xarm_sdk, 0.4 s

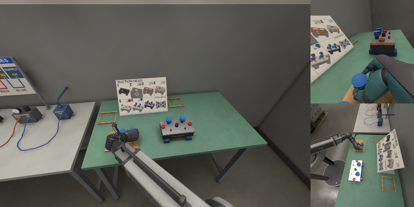R 612 268 900, 72 10 -69, 13 -99 0, 19, tips 15 21 123, 15 74 123, 7 36 87, -8 31 78, -18 32 70. Base. Camera 38 164 1612, 77 -7 -63, -9 -100 0
arm.set_servo_cartesian([611.7, 268.5, 900.4, -179.9, -46.7, 7.6])
arm.set_gripper_position(172)
arm.move_thumb(15.3, 21.5, 122.8)
arm.move_index(15.0, 74.2, 123.2)
arm.move_middle(6.7, 36.5, 87.1)
arm.move_ring(-8.3, 31.3, 78.0)
arm.move_little(-18.1, 31.9, 70.2)
base.move(0.0, 0.0, 0.0)

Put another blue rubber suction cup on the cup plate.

arm.set_gripper_position(167)
arm.move_thumb(14.8, 20.4, 121.6)
arm.move_index(15.0, 67.7, 122.2)
arm.move_middle(6.6, 35.5, 85.1)
arm.move_ring(-8.3, 30.3, 76.0)
arm.move_little(-17.1, 31.9, 69.3)
